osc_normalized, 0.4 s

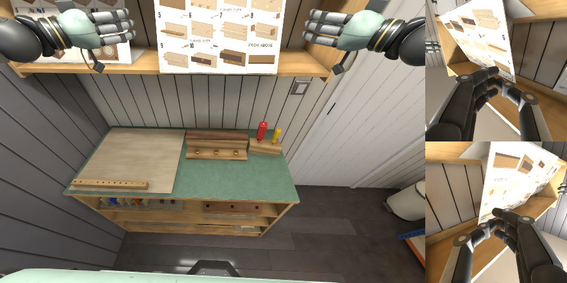R 661 -244 1555, 74 67 0, -67 74 0, 0, tips 0 -8 144, 23 2 146, 0 6 147, -23 2 146. L 646 261 1556, 74 -67 1, 67 74 1, 0, tips 0 7 144, 23 -4 146, 0 -7 148, -23 -2 146. Base. Head 2 47. Camera 132 5 1644, 68 3 -73, 4 -100 0

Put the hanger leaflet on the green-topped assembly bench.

[0.060, 0.004, -0.005, -0.003, -0.005, 0.000, 1.00, 0.000, 0.000, 0.000, 0.000, 0.000, 0.000, 0.000, 0.000, 0.000, 0.000, 0.000, 0.000, 0.066, -0.002, -0.004, 0.000, 0.000, 0.000, 1.00, 0.000, 0.000, 0.000, 0.000, 0.000, 0.000, 0.000, 0.000, 0.000, 0.000, 0.000, 0.000, -0.002, 0.003, -0.001, 0.000, 0.000]
